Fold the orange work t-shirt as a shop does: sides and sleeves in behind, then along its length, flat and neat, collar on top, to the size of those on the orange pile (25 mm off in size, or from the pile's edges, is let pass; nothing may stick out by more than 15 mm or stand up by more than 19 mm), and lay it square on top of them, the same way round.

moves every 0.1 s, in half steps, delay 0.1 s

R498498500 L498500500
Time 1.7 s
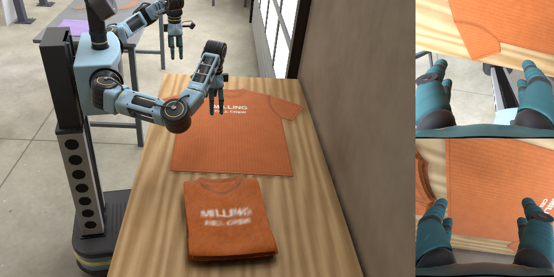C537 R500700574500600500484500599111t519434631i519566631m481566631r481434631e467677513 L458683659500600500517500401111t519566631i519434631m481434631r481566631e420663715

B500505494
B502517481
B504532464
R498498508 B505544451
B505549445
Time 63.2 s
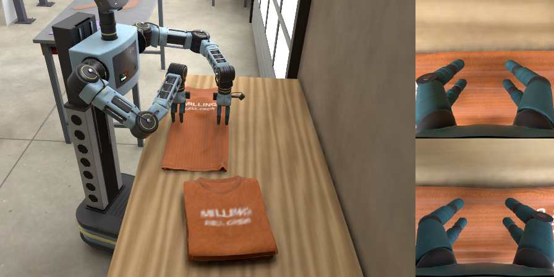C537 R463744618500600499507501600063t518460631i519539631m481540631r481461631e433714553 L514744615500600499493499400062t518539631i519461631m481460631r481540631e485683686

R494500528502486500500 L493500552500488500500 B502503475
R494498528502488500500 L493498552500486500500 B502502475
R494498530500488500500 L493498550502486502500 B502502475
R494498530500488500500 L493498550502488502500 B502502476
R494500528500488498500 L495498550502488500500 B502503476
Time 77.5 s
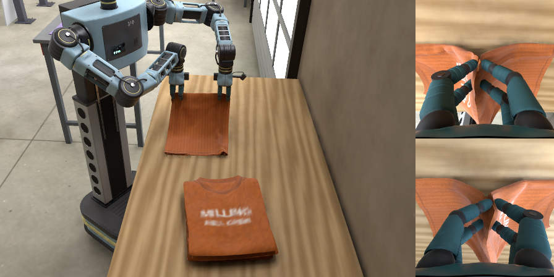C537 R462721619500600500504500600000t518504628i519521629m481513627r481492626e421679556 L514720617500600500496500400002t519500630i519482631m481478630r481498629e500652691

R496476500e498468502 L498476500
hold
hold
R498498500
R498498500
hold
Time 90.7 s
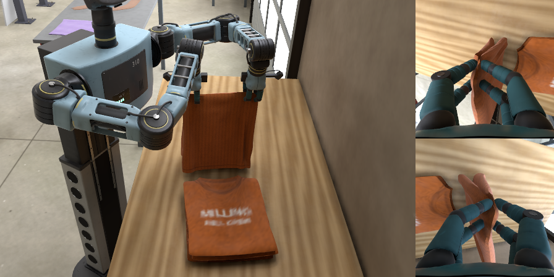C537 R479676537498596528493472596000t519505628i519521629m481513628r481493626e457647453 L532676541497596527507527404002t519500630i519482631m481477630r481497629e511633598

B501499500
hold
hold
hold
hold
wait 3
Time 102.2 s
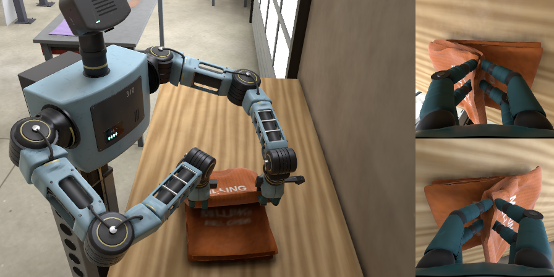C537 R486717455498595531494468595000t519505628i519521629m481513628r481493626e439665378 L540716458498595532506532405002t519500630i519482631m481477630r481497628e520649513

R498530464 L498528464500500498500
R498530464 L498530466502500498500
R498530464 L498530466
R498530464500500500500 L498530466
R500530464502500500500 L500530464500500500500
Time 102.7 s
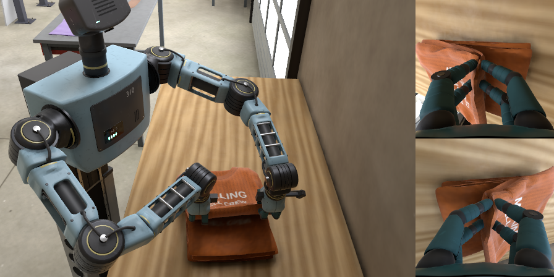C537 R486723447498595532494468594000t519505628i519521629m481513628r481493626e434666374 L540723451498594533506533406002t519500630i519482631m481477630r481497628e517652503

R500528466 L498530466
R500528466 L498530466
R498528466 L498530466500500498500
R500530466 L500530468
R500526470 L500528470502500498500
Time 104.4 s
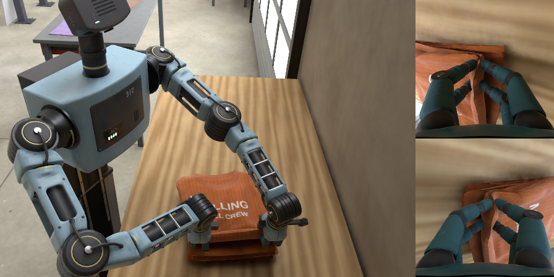C537 R487735434498594534494466594000t519505628i519521629m481513628r481493626e428669371 L541735437498594534506534406002t519500630i519482631m481477630r481497628e503658480

L496498506
hold
hold
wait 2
R500502500 L496500504
R500512500e502512502 L496508504e498510496
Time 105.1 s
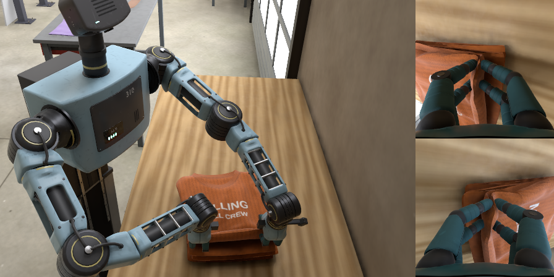C537 R487735434498594534494466594000t519505628i519521629m481513628r481493626e428669371 L541735437498594534506534406002t519500630i519482631m481477630r481497628e503658481

R498522502e502522502 L496518504e498520496
R498522502e502526500 L498522504e498524496
R498514502
hold
L498500504
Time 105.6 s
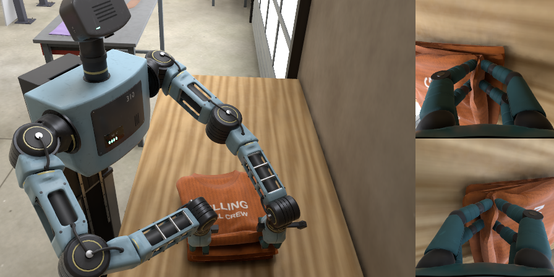C537 R487738434498594535494465594000t519505628i519521629m481513628r481493626e428672371 L541738437498594534506534406002t519500630i519482631m481477630r481497628e504661481

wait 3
R500500502
hold
hold
R498500502
hold
Rt500519485i500462478m500470481r500524484 Lt500476482i500543471m500537479r500470472
R498504502t500499497i500478492m500487494r500507496 Lt500496495i500525488m500521492r500491492
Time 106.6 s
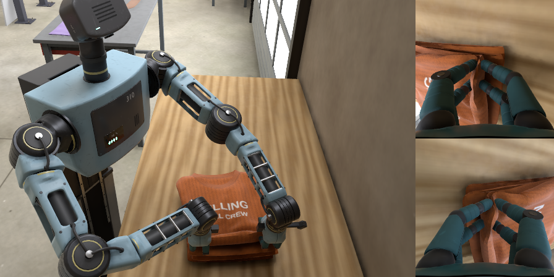C537 R487738434498594535494465594000t519505628i519521629m481513628r481493626e428672370 L541738437498594534506534406002t519500630i519482631m481477630r481497628e504661480

R498504500498498500500t500474504i500504501m500512503r500482505 L498500502t500524501i500496498m500498500r500524502
Rt500462504i500516502m500523503r500471505 Lt500532502i500482500m500487501r500539503
R498502498t500462502i500522502m500527503r500469504 L498500500t500535501i500477501m500483502r500541502
R498498498t500477500i500517502m500520502 L496498500t500524500m500484501r500531500
Ri500507500m500508500r500490500 L496498500t500513499i500492500m500493500r500512499
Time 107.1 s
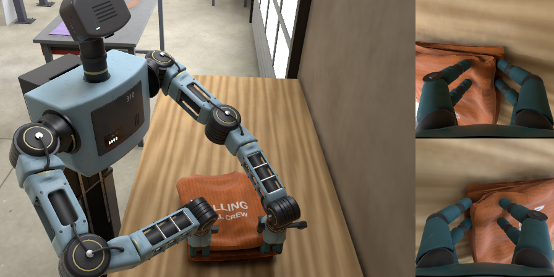C537 R487738433498594534493466594049t519467631i519533631m481533631r481467631e428672371 L541738437498594534506534406048t518532631i519468631m481467631r481532631e503661480

R498496498t500499500m500501500r500499500 L496494500t500502500m500499500r500501500
R498494500 L496492500t500498500
R498492498 L496492500
R500490498m500499500 L498488500t500498500r500498500
R500484498 L498482500r500499500
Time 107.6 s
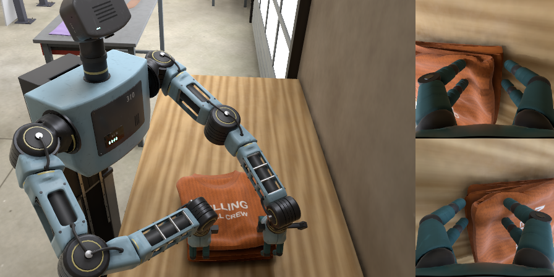C537 R487737433498594534493466594057t519463631i519537631m481537631r481463631e427672370 L541737436498594534506534406058t518538631i519463631m481463631r481537631e502661479

R500476500498500500500 L498474502498500500500
R498468502494500500500 L498466504494500500500
R498460506490500500500 L498460510490500500500
R498452512486500500500 L498450514486500500500
R498444520482500500500 L496444522482500500500
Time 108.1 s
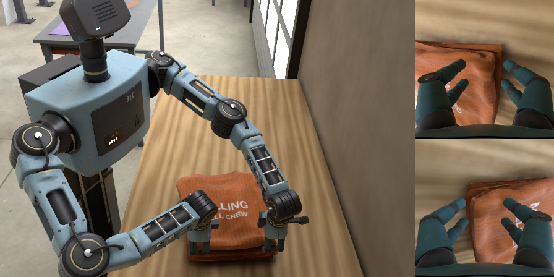C537 R487732433498595531494469595057t519463631i519537631m481537631r481463631e428670369 L541732436499595531506531405057t518537631i519463631m481464631r481537631e507658484

R498438528480500498500 L496438530480500500500
R496436538478500498500 L496434540476500500500
R495434544474500498500 L495432546474500500500
R493436548472500500500 L493434550472500500500
R493442548472500500500 L493440550474500502500
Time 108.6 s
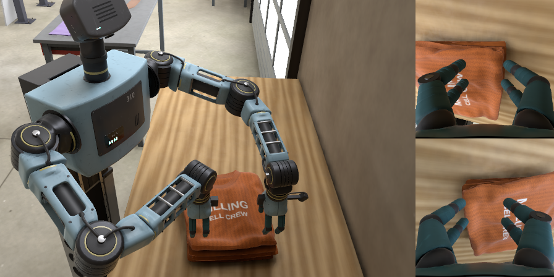C537 R487719439500599515493485599057t519463631i519537631m481537631r481463631e436664372 L540719442500599515506515401057t518537631i519463631m481464631r481537631e518653504

R493450544476500500500 L493448546476500502500
R496462536480500498500 L496458536482498502500
R496472526 L496472526488500500500
R496484514494500500500 L496484514
L496492506498500500500
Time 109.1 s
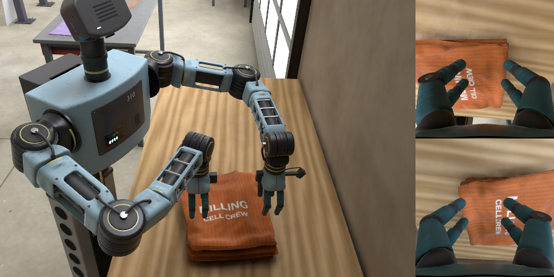C537 R486710447500600500494500600057t519463631i519537631m481537631r481463631e446659380 L540710450500600500506500400057t518537631i519463631m481464631r481537631e521649523

hold
R498500500 L498498500
hold
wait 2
L498500498
L498502496
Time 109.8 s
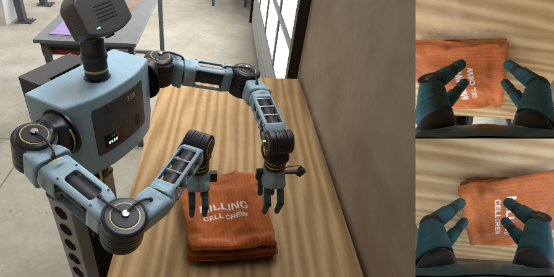C537 R486710447500600500494500600057t519463631i519537631m481537631r481463631e447658381 L540710451500600500506500400057t518537631i519463631m481464631r481537631e521649525

hold
L498500498
hold
hold
R496500508t500489500i500511500m500511500r500490500 L496498510t500511500i500490500m500489500r500511500
R494500518t500477500i500523500m500523500r500478500 L496500522t500523500i500478500m500477500r500522500
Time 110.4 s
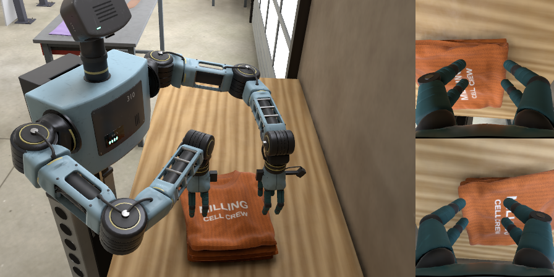C537 R486710447500600500494500600057t519463631i519537631m481537631r481463631e447658381 L540710450500600500506500400057t518537631i519463631m481464631r481537631e521649524

R492500534t500472500i500528500m500528500r500472500 L496500540t500528500i500472500m500472500r500528500
R489500546 L495500554
R487500556 L493500568m500488499
R485502562 L493502576500498502500
R485502566500498498500 L493502578
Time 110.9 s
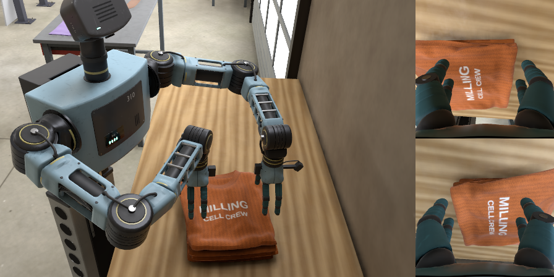C537 R485710454500600500493500600111t519434631i519565631m481565631r481435631e450659386 L539710458500600500506500400111t518566631i519435631m481436631r481565631e520649532

R485502568 L493502578
R485502568 L491502580
R485502566 L491502580
R483502566 L491500580
R483502566 L493500580
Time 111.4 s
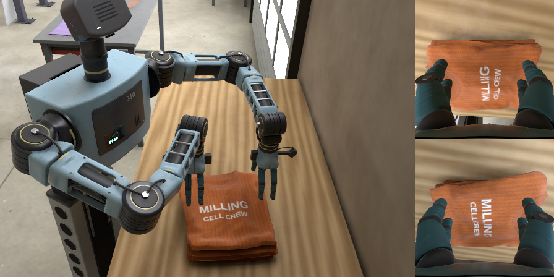C537 R483711468500600499493501600111t519433631i519566631m481566631r481434631e455660397 L538711475500600499507499400111t518566631i519434631m481434631r481566631e516648548

R483502568 L493500580500498500500
R485502568 L493502578
R485502564 L493502574
R487500558 L493500568
R489500546 L493500554
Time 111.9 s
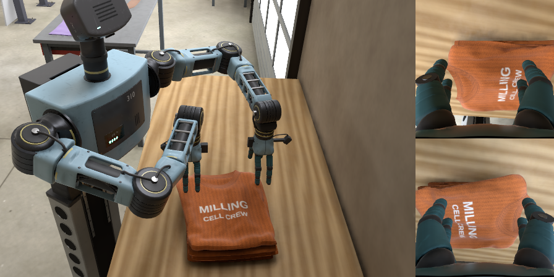C537 R480711482500600499493501600111t519433631i519566631m481566631r481434631e458661409 L537711491500600499508499400111t518566631i519434631m481434631r481566631e508645562

R492500532 L494500540
R494500518 L496500524
R496500508500498500500
R496500502
hold
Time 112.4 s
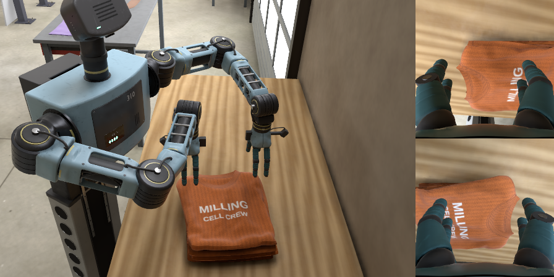C537 R479712489500600500492500600111t519433631i519566631m481566631r481434631e458661415 L537712500500600499508499400111t518566631i519434631m481434631r481566631e504644568

hold
B497504500
B490514500
B482526500
B477534500
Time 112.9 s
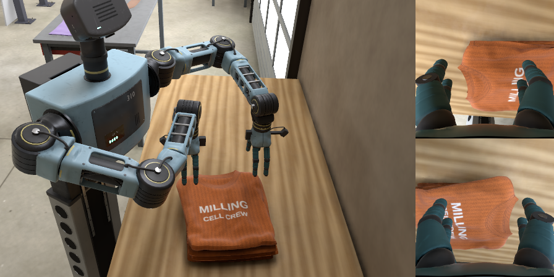C537 R479712490500600500492500600111t519433631i519566631m481566631r481434631e458661418 L537712501500600500508500400111t518566631i519434631m481434631r481566631e503644571

B478533500
B484523500
B493510500
hold
hold
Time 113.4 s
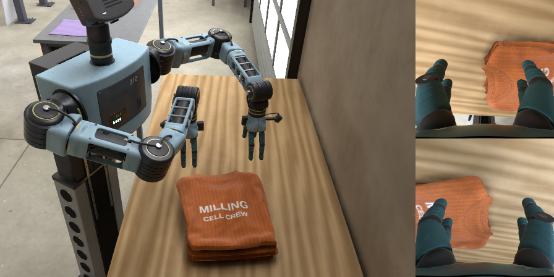C537 R477712510500600498492502600111t519434631i519566631m481566631r481434631e457661434 L535712521500600498508498400111t518566631i519434631m481434631r481566631e503644586

hold
hold
hold
hold
hold
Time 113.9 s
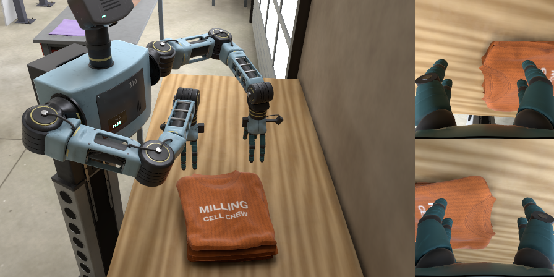C537 R477712508500600499492501600111t519434631i519566631m481566631r481434631e457661434 L535712519500600499508499400111t518566631i519434631m481434631r481566631e502644586

hold
hold
hold
hold
hold
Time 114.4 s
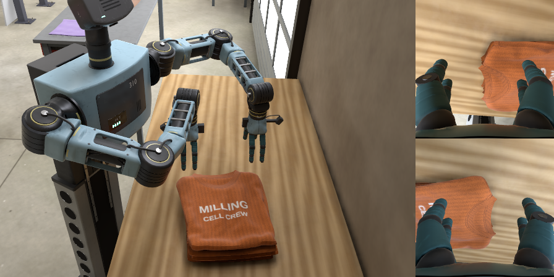C537 R477712507500600500492500600111t519434631i519566631m481566631r481434631e457661434 L536712518500600499508499400111t518566631i519434631m481434631r481566631e502644586

R492500494t500509500i500491500m500492500r500508500 L494500498t500491500i500508500m500508500r500491500
R484502490t500512500i500488500m500488500r500512500 L492504498t500487500i500512500m500512500r500488500
R474506484t500512500i500488500m500488500r500512500 L486508502t500488500i500512500m500512500r500488500
R468508480t500511500i500489500m500489500r500511500 L482512504t500489500i500511500m500511500r500489500
R460512476t500511500i500489500m500489500r500511500 L478516506t500488500i500511500m500511500r500489500
